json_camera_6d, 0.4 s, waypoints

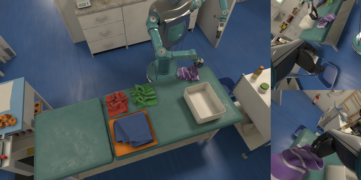R 601 -231 1804, -1 56 83, 99 -11 9, 1, tips 18 41 122, 24 56 125, 4 57 125. L 867 -585 1952, 7 52 85, 24 -84 49, 55, tips 15 -13 124, 21 -82 125, 4 -83 125. Base. Camera 2253, -7 -54 -84
{"right": {"position": [0.601, -0.231, 1.804], "rotation": [-0.139, -0.823, 0.550, 0.990, -0.110, 0.087], "gripper": 0.001, "thumb": [0.018, 0.041, 0.122], "index": [0.024, 0.056, 0.125], "middle": [0.004, 0.057, 0.125]}, "left": {"position": [0.867, -0.585, 1.952], "rotation": [-0.969, -0.165, 0.186, 0.237, -0.838, 0.491], "gripper": 0.055, "thumb": [0.015, -0.013, 0.124], "index": [0.021, -0.082, 0.125], "middle": [0.004, -0.083, 0.125]}, "base": [0.000, 0.000, 0.000]}

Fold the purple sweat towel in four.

{"right": {"position": [0.550, -0.245, 1.750], "rotation": [-0.082, -0.836, 0.543, 0.994, -0.105, -0.012], "gripper": 0.000, "thumb": [0.019, 0.066, 0.110], "index": [0.020, 0.039, 0.117], "middle": [0.005, 0.047, 0.120]}, "left": {"position": [0.856, -0.556, 1.936], "rotation": [-0.972, -0.150, 0.179, 0.224, -0.820, 0.526], "gripper": 0.050, "thumb": [0.015, -0.013, 0.124], "index": [0.021, -0.081, 0.125], "middle": [0.004, -0.080, 0.125]}, "base": [0.000, 0.000, 0.000]}
